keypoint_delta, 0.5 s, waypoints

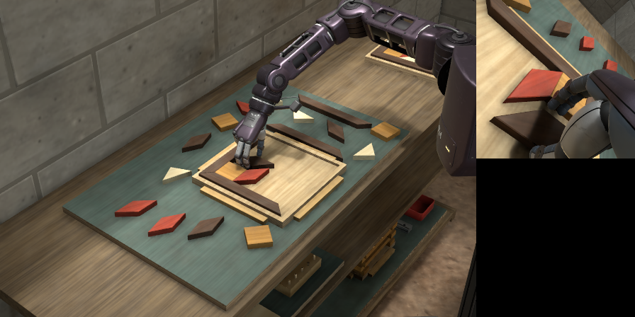R 23 1050 1419, 0 100 0, -63 0 -78, 44, tips 13 12 105, 20 67 105, 6 70 105, -9 36 47, -18 35 43. Base. Camera 1924, -1 60 80, 100 1 0

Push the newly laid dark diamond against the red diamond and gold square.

R534496530515492519511504512t499499500i500500500m500498500r500498508l501497505 B500500500
